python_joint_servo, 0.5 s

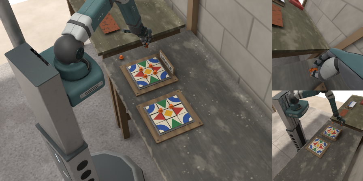R joints -18 70 90 -17 2, 625 206 63, -1 2 -100, 96 29 0, 6, tips 15 34 124, 23 55 126, 6 56 125. Torso joints 846. Base. Camera -341 -928 1340, 40 53 -75, 74 -67 -7
arm.servo_j([-0.322, 1.219, 1.577, -0.300, 0.040])
arm.gripper.move(0.006)
arm.move_thumb(0.015, 0.034, 0.124)
arm.move_index(0.023, 0.055, 0.126)
arm.move_middle(0.006, 0.056, 0.125)
torso.move(0.846)
base.move(0.000, 0.000, 0.000)

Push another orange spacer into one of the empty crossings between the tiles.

arm.servo_j([-0.227, 1.150, 1.811, -0.504, -0.010])
arm.gripper.move(0.000)
arm.move_thumb(0.016, 0.042, 0.122)
arm.move_index(0.023, 0.052, 0.124)
arm.move_middle(0.006, 0.053, 0.124)
